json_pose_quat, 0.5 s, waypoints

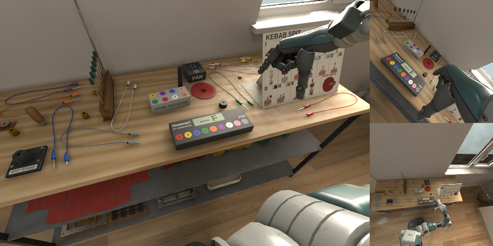R 303 -425 281, 0 0 -100, 100 0 0, 72, tips 15 -12 123, 16 105 124, 6 44 76, -10 40 68, -22 39 62. Base. Camera 118 -45 529, 57 -33 -76, -51 -86 0
{"arm": {"position": [0.303, -0.425, 0.281], "rotation": [0.001, -0.707, -0.707, -0.001], "gripper": 0.072, "thumb": [0.015, -0.012, 0.123], "index": [0.016, 0.105, 0.124], "middle": [0.006, 0.044, 0.076], "ring": [-0.010, 0.040, 0.068], "little": [-0.022, 0.039, 0.062]}, "base": [0.000, 0.000, 0.000]}

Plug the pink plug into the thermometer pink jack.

{"arm": {"position": [0.302, -0.425, 0.281], "rotation": [0.000, -0.707, -0.707, 0.000], "index": [0.016, 0.106, 0.124], "middle": [0.006, 0.043, 0.075], "ring": [-0.010, 0.040, 0.066], "little": [-0.022, 0.039, 0.060]}, "base": [0.012, -0.018, 0.112]}
